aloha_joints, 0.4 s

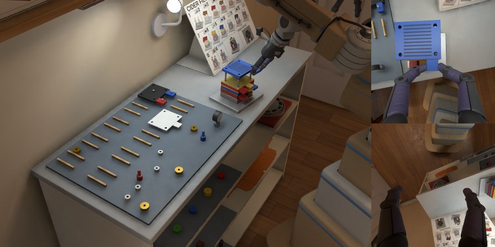R joints 132 10 -115 96 -69 38 84, 387 -133 267, 0 0 -100, 0 100 0, 126, tips 0 -74 146, 0 74 147. L joints 112 17 -119 116 -72 -14 -69, 430 212 132, 39 14 -91, 27 -96 -3, 16, tips 0 16 145, 0 -17 146. Torso joints 503. Base. Camera -502 1074 871, 67 -41 -62, -52 -86 0
[1.953, 0.304, -2.072, 2.021, -1.264, -0.246, -1.196, 0.13, 0.000, 0.016, 0.145, 0.000, -0.017, 0.146, 2.308, 0.172, -2.016, 1.668, -1.200, 0.671, 1.463, 1.00, 0.000, -0.074, 0.146, 0.000, 0.074, 0.147, 0.503, 0.000, 0.000, 0.000]

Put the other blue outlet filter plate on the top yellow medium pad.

[1.890, 0.291, -2.101, 1.994, -1.239, -0.310, -1.203, 0.02, 0.000, -0.018, 0.124, 0.000, 0.033, 0.107, 2.308, 0.172, -2.016, 1.668, -1.200, 0.671, 1.462, 1.00, 0.000, -0.074, 0.146, 0.000, 0.074, 0.147, 0.503, 0.000, 0.000, 0.000]
